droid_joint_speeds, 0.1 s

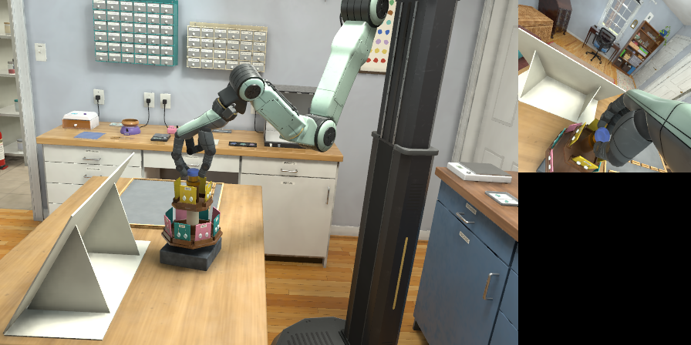R joints -36 21 104 -32 -102 47, 590 254 248, 0 0 -100, 91 -41 0, 23, tips 19 34 148, 31 77 150, 8 76 150, -13 50 69. Torso joints 829. Base. Camera 639 1330 601, -19 -93 -31, -98 18 6

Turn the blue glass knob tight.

[-0.02, 0.04, -0.08, -0.12, -0.10, 0.24, 0.80, -0.002, -0.031, 0.000, 0.002, 0.020, 0.000, 0.000, 0.021, 0.000, 0.000, 0.000, 0.000, 0.000, 0.000, 0.000, 0.00]
